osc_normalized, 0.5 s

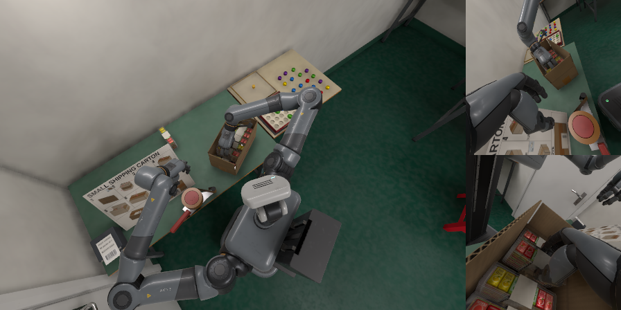R 363 -279 903, -2 9 -100, -4 99 9, 32, tips 17 24 123, 26 72 124, 6 72 125, -13 42 57. L 431 -8 1079, -1 9 -100, -5 99 9, 43, tips 17 -17 123, 26 -77 125, 6 -77 124, -13 -40 67. Base. Camera 79 119 1968, 21 -33 -92, -87 -49 -2

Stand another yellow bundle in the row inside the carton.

[0.004, -0.103, -0.018, -0.112, -0.005, 0.000, 0.64, 0.000, 0.000, 0.000, 0.000, 0.000, 0.000, 0.000, 0.000, 0.000, 0.000, 0.000, 0.000, 0.000, 0.000, 0.000, 0.000, 0.000, 0.000, 0.09, 0.000, 0.000, 0.000, 0.000, 0.000, 0.000, 0.000, 0.000, 0.000, 0.000, 0.000, 0.000, 0.000, 0.000, 0.000]
